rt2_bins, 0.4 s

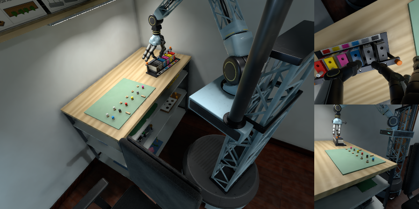R 772 -27 947, -1 6 -100, 11 99 5, 25, tips 0 -25 176, 30 123 157, 0 23 178, -30 118 163. Base. Camera -237 684 1606, 60 -38 -70, -61 -79 -9

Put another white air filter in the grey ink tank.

0 104 198 121 128 127 128 215 128 128 128 128 128 128 128 128 128 128 131 125 128 128 128
